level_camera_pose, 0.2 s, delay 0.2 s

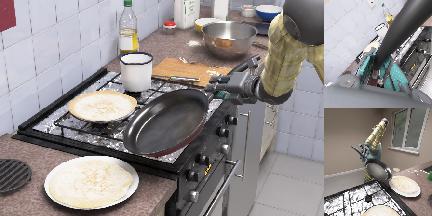R 166 655 1443, -59 34 74, 65 74 18, 22. Camera 904, 0 45 89, 100 -1 0
R541664611441534574565574518022

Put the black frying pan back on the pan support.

R540675628432523569544589513000
